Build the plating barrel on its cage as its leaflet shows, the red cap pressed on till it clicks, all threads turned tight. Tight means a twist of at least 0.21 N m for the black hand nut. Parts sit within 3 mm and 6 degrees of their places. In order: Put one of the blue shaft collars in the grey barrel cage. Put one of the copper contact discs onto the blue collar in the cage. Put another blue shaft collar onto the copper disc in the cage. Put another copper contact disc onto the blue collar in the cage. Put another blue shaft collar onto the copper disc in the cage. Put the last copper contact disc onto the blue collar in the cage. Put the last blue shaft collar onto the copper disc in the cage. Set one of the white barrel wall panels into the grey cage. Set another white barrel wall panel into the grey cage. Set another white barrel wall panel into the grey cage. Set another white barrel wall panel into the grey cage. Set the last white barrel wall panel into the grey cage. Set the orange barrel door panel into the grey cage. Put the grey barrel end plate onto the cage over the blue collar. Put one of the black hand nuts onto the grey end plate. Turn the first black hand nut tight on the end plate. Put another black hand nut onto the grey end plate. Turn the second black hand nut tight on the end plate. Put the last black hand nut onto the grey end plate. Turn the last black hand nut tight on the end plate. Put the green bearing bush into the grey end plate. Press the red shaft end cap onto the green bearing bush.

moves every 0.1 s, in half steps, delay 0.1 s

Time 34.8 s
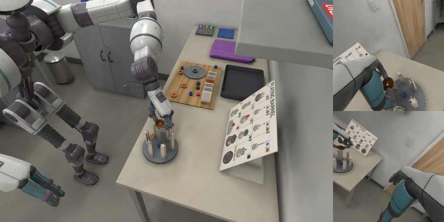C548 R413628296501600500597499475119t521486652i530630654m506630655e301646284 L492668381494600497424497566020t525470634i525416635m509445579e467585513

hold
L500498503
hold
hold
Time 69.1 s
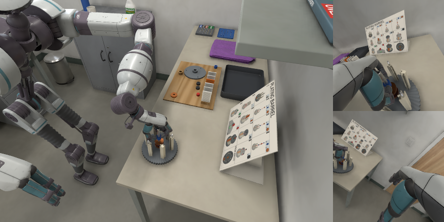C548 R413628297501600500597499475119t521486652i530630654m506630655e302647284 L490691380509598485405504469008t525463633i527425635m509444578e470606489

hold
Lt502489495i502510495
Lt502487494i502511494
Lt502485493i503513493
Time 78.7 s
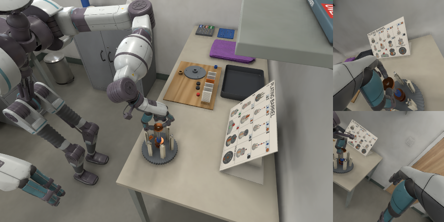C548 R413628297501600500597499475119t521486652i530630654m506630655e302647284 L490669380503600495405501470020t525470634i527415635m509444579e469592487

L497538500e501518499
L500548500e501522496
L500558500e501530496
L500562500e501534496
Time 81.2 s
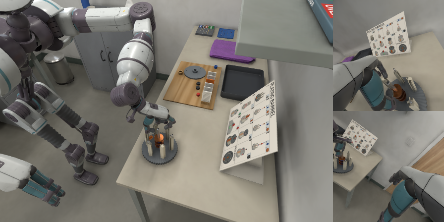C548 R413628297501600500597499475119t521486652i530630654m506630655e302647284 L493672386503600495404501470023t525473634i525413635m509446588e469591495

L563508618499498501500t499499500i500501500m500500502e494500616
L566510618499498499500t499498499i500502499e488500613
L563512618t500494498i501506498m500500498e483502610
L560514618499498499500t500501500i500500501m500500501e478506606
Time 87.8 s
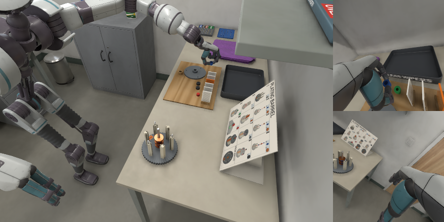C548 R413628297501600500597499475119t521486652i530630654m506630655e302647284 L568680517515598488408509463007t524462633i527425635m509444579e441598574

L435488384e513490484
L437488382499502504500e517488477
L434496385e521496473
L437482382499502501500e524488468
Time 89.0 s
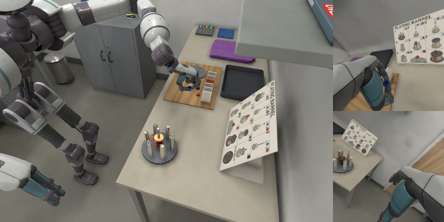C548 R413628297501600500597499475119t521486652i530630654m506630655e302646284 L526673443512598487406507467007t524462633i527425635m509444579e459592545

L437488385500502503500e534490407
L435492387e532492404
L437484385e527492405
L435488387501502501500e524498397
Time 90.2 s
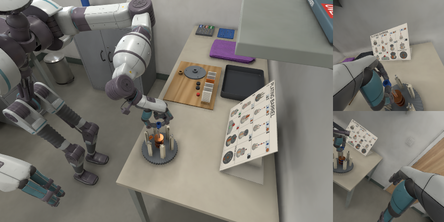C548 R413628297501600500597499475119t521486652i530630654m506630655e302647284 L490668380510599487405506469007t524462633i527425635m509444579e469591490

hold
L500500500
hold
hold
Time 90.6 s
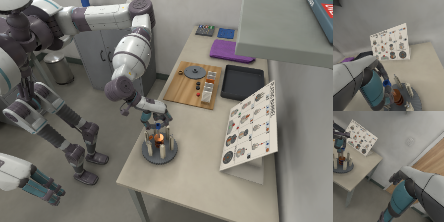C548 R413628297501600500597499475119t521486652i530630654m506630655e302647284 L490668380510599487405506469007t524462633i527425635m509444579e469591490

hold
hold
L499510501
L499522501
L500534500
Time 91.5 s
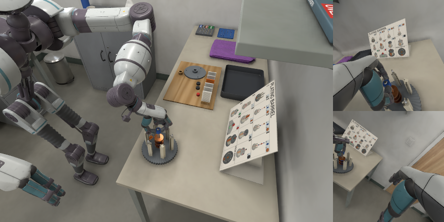C548 R413628297501600500597499475119t521486652i530630654m506630655e302647284 L490679380510599487405506469007t524462633i527425635m509444579e470598488

L499546499t505480490m500500499e500526494
L499526499499502499500
hold
hold
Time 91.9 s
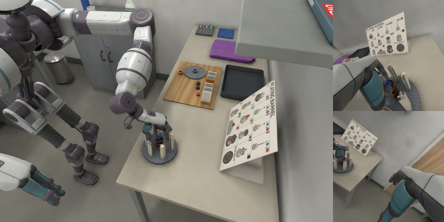C548 R413628297501600500597499475119t521486652i530630654m506630655e302647284 L490687380510599487405506470007t525462633i527425635m509444578e470602488

hold
Lt502485493i502514492
Lt501495498i501505498
Lt500501500i501500500
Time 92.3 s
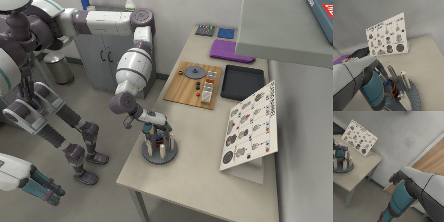C548 R413628297501600500597499475119t521486652i530630654m506630655e302647284 L490687380510599486405506470007t525462633i527425635m509444578e470602488

Li500499500
Lt500501500i500499500
Lt500501500
Lt501504500i500498500
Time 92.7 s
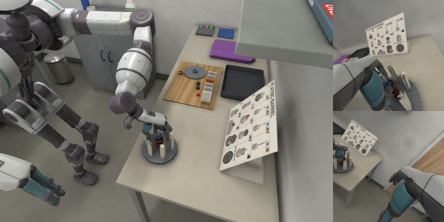C548 R413628297501600500597499475119t521486652i530630654m506630655e302647284 L490687380510599486405506470009t525464633i527423636m509444578e470602488

Lt501505500i500496499
hold
Lt499500500i499496500m500501504
L500496500t499497500i499498500m500502508
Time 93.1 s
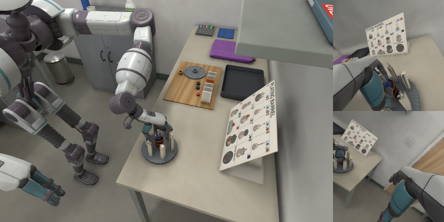C548 R413628297501600500597499475119t521486652i530630654m506630655e302647284 L490687380510599486405506470016t526469633i527420635m509444578e470602488

L500474500m500502509
L501446501m500500509
L501414501m500499506e499448510
L500398500m500499504e497436511
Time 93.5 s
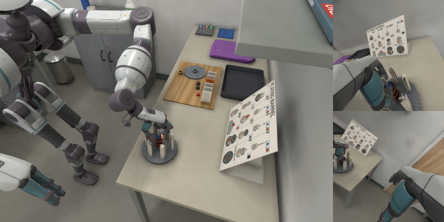C548 R413628297501600500597499475119t521486652i530630654m506630655e302647284 L490679380510599486405506470013t525466633i526418635m509446589e470596489

L501408499m500500502e496448507
L500438500e496466501
L500470500
hold
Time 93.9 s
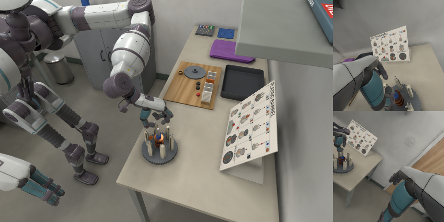C548 R413628297501600500597499475119t521486652i530630654m506630655e302647284 L490662380511598486405506470013t525465633i526418635m509446592e469587491

hold
Lm500500501
Li500500501
Lt500503505i499495507
Lt500516516i497481517
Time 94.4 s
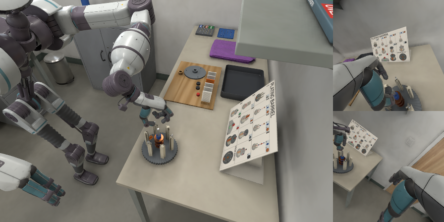C548 R413628297501600500597499475119t521486652i530630654m506630655e302647284 L490662380510599486405506470013t525465633i526418636m509446593e469588491

Lt499531520i496464518
Lt498540513i497464510
Lt499532503i499473500
Lt498518499
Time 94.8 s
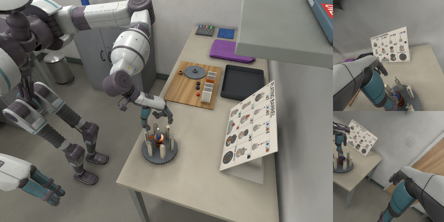C548 R413628297501600500597499475119t521486652i530630654m506630655e302647284 L490662380510599486405506470069t523501654i521378655m509446593e469588491

hold
Lt498503500
hold
hold
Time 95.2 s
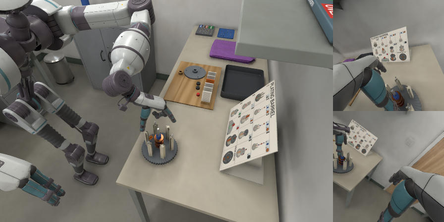C548 R413628297501600500597499475119t521486652i530630654m506630655e302647284 L490662380510599486405506470085t521514652i521370653m509446593e469588491

hold
L515502521503508500500t500495502i500509502
L531504545506518500500t500491502i500512502
L551506577507530499500t500489501i500514501e497490599
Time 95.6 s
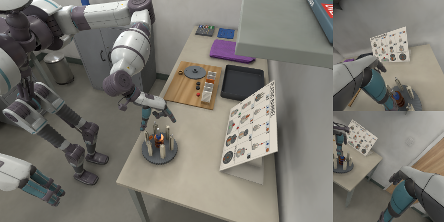C548 R413628296501600500597499475119t521486652i530630654m506630655e302647284 L492663382510599488404506474080t521511653i521375654m509446593e469587497

L563508598508540497500t500489500i500512500e490486629
L569508612508546497500i500511500e481496643
L570508613508546497500i500510500e473500643
L572510612510546496500t500498498i500510500e465500636
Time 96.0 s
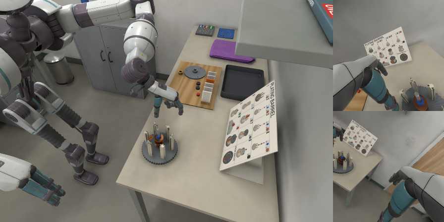C548 R413628297501600500597499475119t521486652i530630654m506630655e302647284 L505664403509599492400509504058t521498654i521392655m509446593e465586525

L572510612509548494500t500495500i500511500e458500629
L570512613509548494500t500492500i500511500e454506621
L572510615507548493500t500490500i501511500e451504610
L572510615506546492500t500489500i501511500e453506595
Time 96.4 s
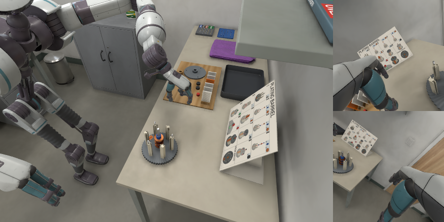C548 R413628297501600500597499475119t521486652i530630654m506630655e302647284 L520667427511599497409511539046t521492653i521405655m509446593e456586549

L570510611504546493500t500489500i501511500e454500582
L562508596504540493500t500489500i501511500e463494562
L552506584501534493500t500489500i501511500e473482538
L545510577503532494500t500489500i500504500
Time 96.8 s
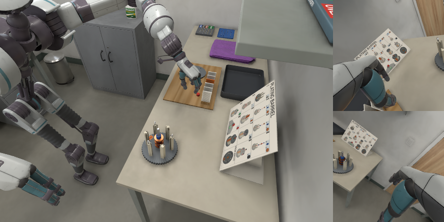C548 R413628297501600500597499475119t521486652i530630654m506630655e302647284 L534669449515599497426513566026t521479653i523418655m509446593e448585562

L548500571501530493500t500489500i500504500
L542512568503528494500t500489500i500502500e487536527
L545506565501526493500t500489500e486562531
L542508568501528493500t500493498i501508498m500500499e486578531
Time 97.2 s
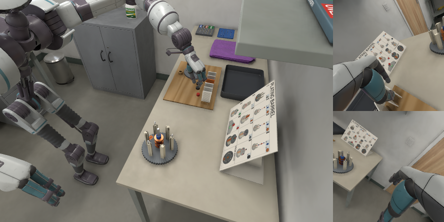C548 R413628297501600500597499475119t521486652i530630654m506630655e301647284 L544670464519598495444515581010t521466653i524424655m509446593e445591569

L544506572501530493500t500500499i500501500m499500500e490568521
L542512574503530494500t500499500e496560510
L549504575500532492500t500495499i500503499m500500499e499550501
L555510587500536492500t502483495i503516494m500500497e506550489
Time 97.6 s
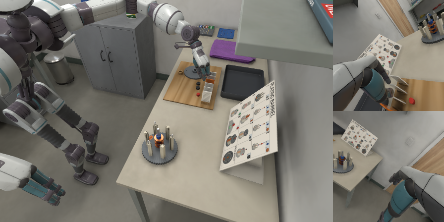C548 R413628297501600500597499475119t521486652i530630654m506630655e302647284 L553671479523597491464517592005t521462653i524426655m508446593e443604572

L558516595500540492500t500501501i500498501m500499500e520548472
L558514592500540492500t500502501i499496501m500500501e530540456
L555514587500536492500t500503502i499496502m500500496e543532441
L544518567500528494500t500502501i499496501m500500501
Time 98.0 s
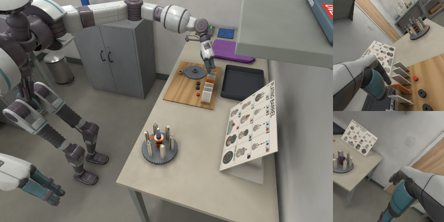C548 R413628297501600500597499475119t521486652i530630654m506630655e302647284 L565673499526595483493520598000t522458652i524428654m508446592e449613563

L530528544501520496500
L514528523504510499500m500500503
Lm500500501
L500502500503500500500i500499500
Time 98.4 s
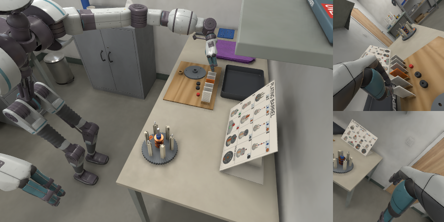C548 R413628297501600500597499475119t521486652i530630654m506630655e302647284 L571678507526594479505521598003t522459653i524425655m508446593e453617555

L500500500
hold
hold
hold
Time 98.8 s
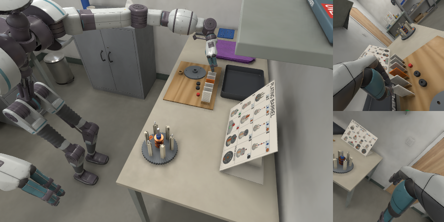C548 R413628297501600500597499475119t521486652i530630654m506630655e302647284 L571678507526594479505520598003t522459653i524425655m508446593e453617555

hold
L500502500
L501516499
L501534499
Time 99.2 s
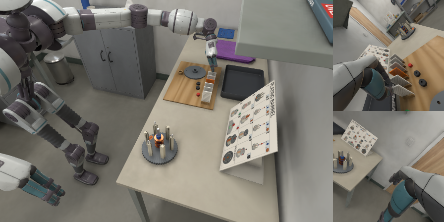C548 R413628297501600500597499475119t521486652i530630654m506630655e302647284 L571679507526594480505520598003t522459653i524425655m508446593e454617554

L500540497
L501532499t500498500i500501500
L501518499t500495500i501504500
L500508500
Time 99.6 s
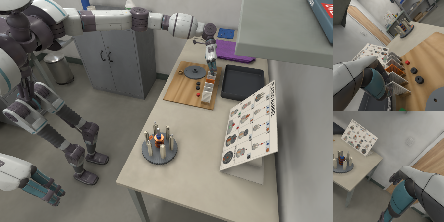C548 R413628297501600500597499475119t521486652i530630654m506630655e302647284 L571686507526594480505520598001t522457653i524426655m508446593e454621552

L499502499t499495500i500505500
Lt500496500i500504500
Lt500496500i500504500
L501498501t500499500
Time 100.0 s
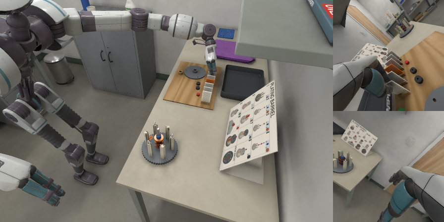C548 R413628297501600500597499475119t521486652i530630654m506630655e302647284 L571686507526594480505520598000t521453654i524430655m508446593e454621553

L500492500t501488496i502512496m500500498
L500486500t503476490i505524489m500501496
L500488500t504466484i506532483
Lt504468485m500500496
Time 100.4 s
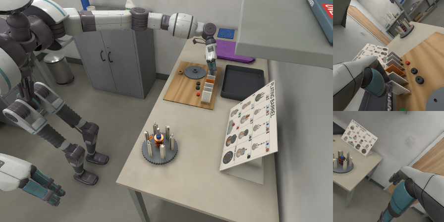C548 R413628297501600500597499475119t521486652i530630654m506630655e302647284 L571684507526594480505520598000t521450653i525433654m508446590e454620553

L500500500t505468485m500500496
Li506532484m500500496
L500498500m500500496
L500494500
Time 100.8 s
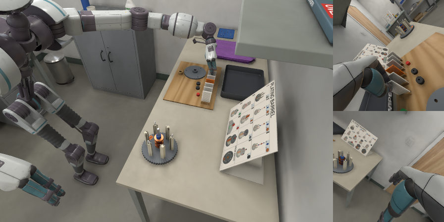C548 R413628297501600500597499475119t521486652i530630654m506630655e302647284 L571684507526594480505520598000t521450652i525433654m508446585e454620553

L500486500m500500496
L500478500e501482504
L500470500m500500497
L500456500m500499498
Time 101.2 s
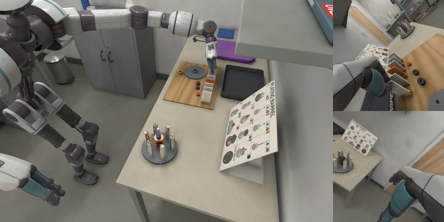C548 R413628297501600500597499475119t521486652i530630654m506630655e302647284 L571680507526594480505520598000t521450652i525433655m508446581e454617554

L500442500
L501414501m500498498
L499390496e499448513
L483388472e490444524
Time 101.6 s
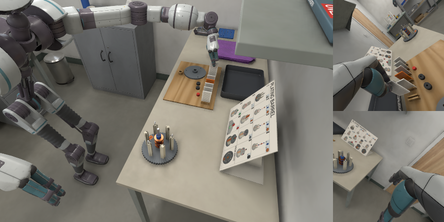C548 R413628297501600500597499475119t521486652i530630654m506630655e302647284 L571662507526594480505520598000t521450652i525433655m508444579e453610557

L465404448500500503500e481452532
L448444422e476470538
L437480402500498503500e477484537
L430498392500498506500e480492528
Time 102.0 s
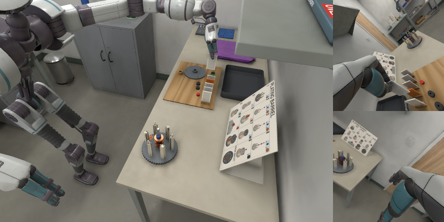C548 R413628297501600500597499475119t521486652i530630654m506630655e302647284 L561649491525595481504519598000t521450652i525433655m508444578e448602565

L428498391e487492518
L430498389499500504500e494490508
L428498391499498504500e497490503
L428498391499498504500e500486497
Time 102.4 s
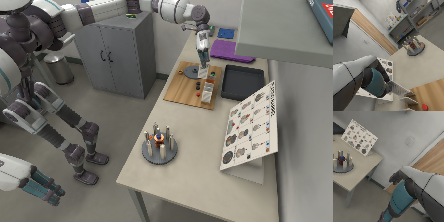C548 R413628297501600500597499475119t521486652i530630654m506630655e302647284 L545649467522596482502518598000t521450652i525433655m508444578e447600567

L428496391499498504500e509486489
L428504391500500506500e513488482
L428500391499500504500e516482476
L430492389499498504500e520472466
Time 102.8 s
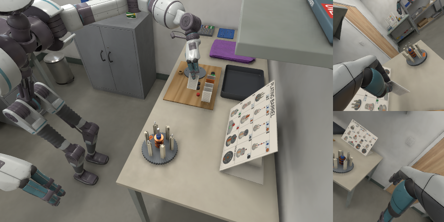C548 R413628297501600500597499475119t521486652i530630654m506630655e302646284 L530648444519596482500518598000t521450652i525433655m508444578e449595563

L427504392e523476461
L428500391499500504500e524476456
L430498392499500504500e527474448
L430500392501498504500e527468442
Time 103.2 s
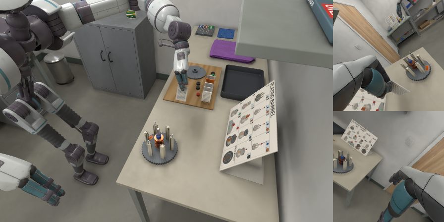C548 R413628297501600500597499475119t521486652i530630654m506630655e302647284 L514648420516597483498517598000t521450652i525433655m508444578e454589553

L430498392500498503500e526462438
L430498395499498504500e524462434
L437500405e523468432
L454510430500500503500e517480446
